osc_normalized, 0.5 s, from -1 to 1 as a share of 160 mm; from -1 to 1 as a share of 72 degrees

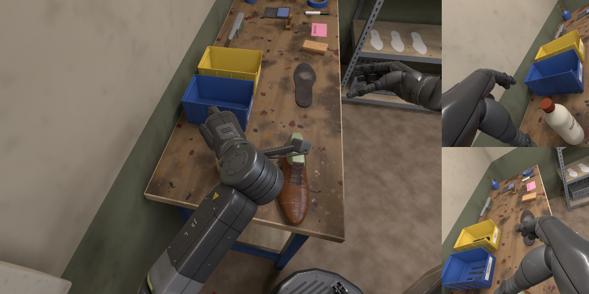R 487 -206 305, 72 50 -47, 52 -85 -11, 96, tips 15 -12 123, 21 106 124, 4 106 125, -13 107 122, -28 104 102. L 537 145 269, 41 -8 -91, -89 17 -42, 96, tips 15 12 123, 24 -105 124, 6 -106 125, -10 -40 70, -22 -39 63. Camera 228 308 721, 53 -26 -81, -51 -86 -6

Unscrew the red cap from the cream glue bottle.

[0.131, 0.263, -0.130, -0.014, -0.004, 0.086, -1.00, 0.000, 0.000, 0.000, 0.000, 0.000, 0.000, 0.000, 0.000, 0.000, 0.000, 0.000, 0.000, 0.000, 0.000, 0.000, 0.074, -0.037, -0.032, 0.068, -0.025, -0.154, -0.48, 0.002, -0.101, 0.007, 0.001, 0.130, 0.008, 0.003, 0.112, 0.000, -0.001, 0.000, -0.021, 0.004, -0.001, -0.019]
